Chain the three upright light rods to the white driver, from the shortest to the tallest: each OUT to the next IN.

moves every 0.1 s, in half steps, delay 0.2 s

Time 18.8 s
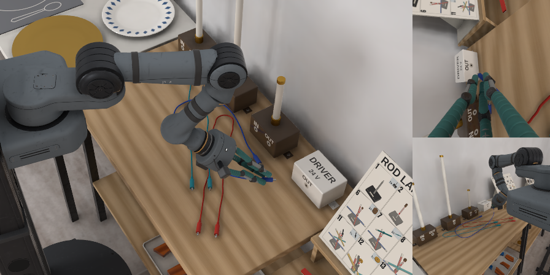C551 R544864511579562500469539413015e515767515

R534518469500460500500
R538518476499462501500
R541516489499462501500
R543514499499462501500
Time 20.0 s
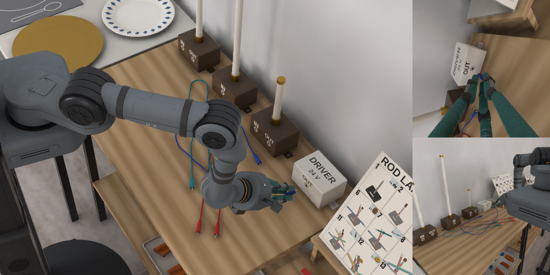C551 R559872504566562542521539410015e510767473

R501500501
R512502508
R524504514
R525502515
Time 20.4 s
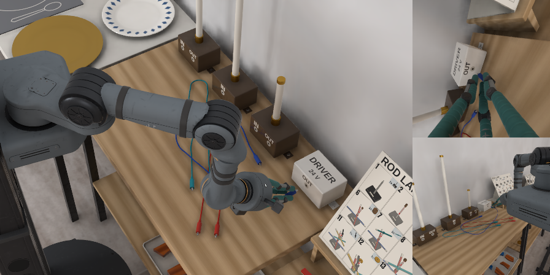C551 R560872504566562543521540411015e510767473

R522500512499500499500
R517498509
R512500508
R510500507501500499500
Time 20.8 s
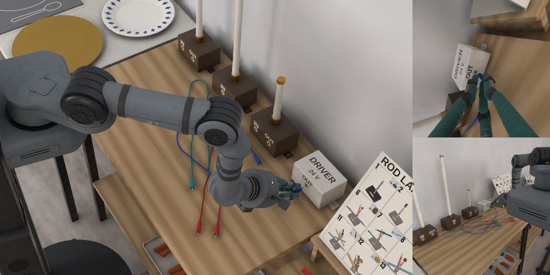C551 R565872507566562543521539411015e511767477

R511500509
R514498509500498497500
R518496511502498496500
R522496515
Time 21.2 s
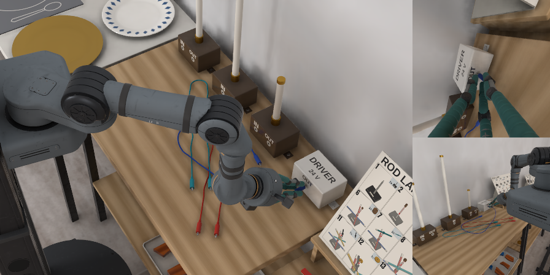C551 R567872508567561543521540411015e511768478

R525496515502498493500
R525494515
R519494512
hold
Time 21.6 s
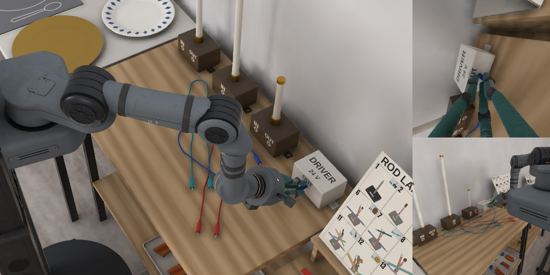C551 R568872509566561544522540411015e511769479

R521494513
hold
hold
R511498506500502497500
R503500500500506500500
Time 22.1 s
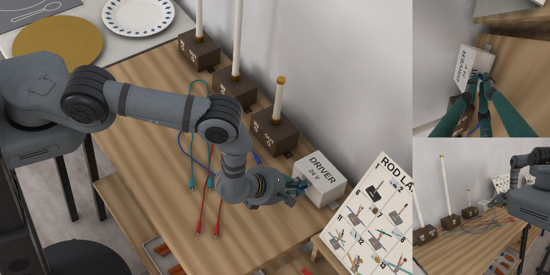C551 R568872510566561544522540411015e511769479

R500502500
R499502499
hold
hold
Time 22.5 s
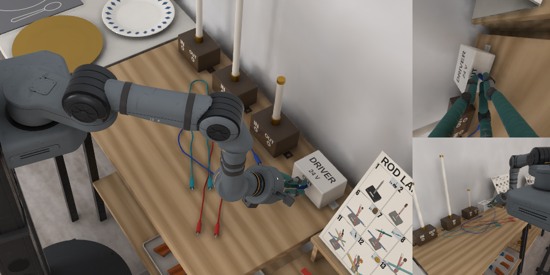C551 R568872510568561542520540410015e512768480

R499502499499500501510
R500502497499500501507
R499500499
hold
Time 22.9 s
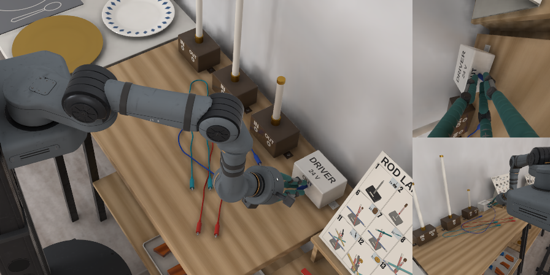C551 R568873509567561542520540410019e512768480

R490490495500504500500
R472476491500508500500
R461468493500518500500
R459470506501528499500
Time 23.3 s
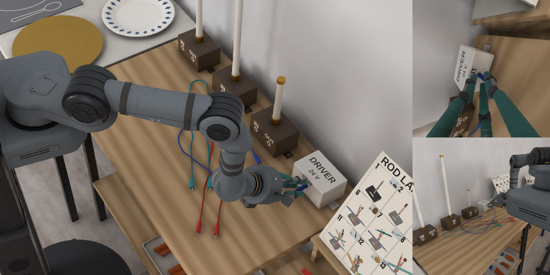C551 R567871509568561540518539410022e512767480

R461478523501536499511
R465486533500538500500
R467490538500540500500
R469492540500540500500
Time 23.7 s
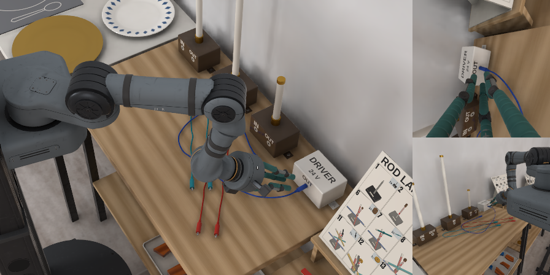C551 R559865509574561528502540408022e514762488

R472492543499540499500
R473494544499540499500
R473498547500540500500
R471500546500540500500
